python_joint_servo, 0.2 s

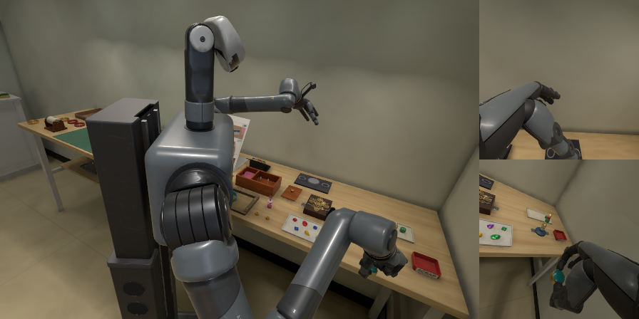R joints 15 25 -26 127 20 -89 24, 518 -104 142, 1 4 -100, 94 35 2, 12, tips 17 26 108, 25 64 109, 6 45 63, -14 42 57. L joints -34 81 43 125 47 -72 116, 506 534 359, 64 -14 -75, -22 -98 0, 96, tips 17 13 122, 29 -106 123, 6 -107 125, -18 -107 121. Torso joints 677. Base. Camera 120 -531 670, 5 89 -45, 100 -2 7
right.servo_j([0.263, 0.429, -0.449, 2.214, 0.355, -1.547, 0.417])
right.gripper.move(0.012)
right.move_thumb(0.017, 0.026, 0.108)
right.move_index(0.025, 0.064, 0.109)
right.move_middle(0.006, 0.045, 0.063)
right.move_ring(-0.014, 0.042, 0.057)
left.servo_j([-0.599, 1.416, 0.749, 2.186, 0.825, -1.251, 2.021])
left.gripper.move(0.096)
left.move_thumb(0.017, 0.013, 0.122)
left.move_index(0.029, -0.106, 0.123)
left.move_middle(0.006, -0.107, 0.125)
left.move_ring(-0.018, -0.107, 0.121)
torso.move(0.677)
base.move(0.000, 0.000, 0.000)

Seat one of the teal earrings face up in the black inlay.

right.gripper.move(0.000)
right.move_thumb(0.018, 0.031, 0.106)
right.move_index(0.026, 0.057, 0.107)
right.move_middle(0.006, 0.045, 0.064)
right.move_ring(-0.013, 0.042, 0.056)
left.move_middle(0.006, -0.099, 0.125)
left.move_ring(-0.018, -0.105, 0.122)
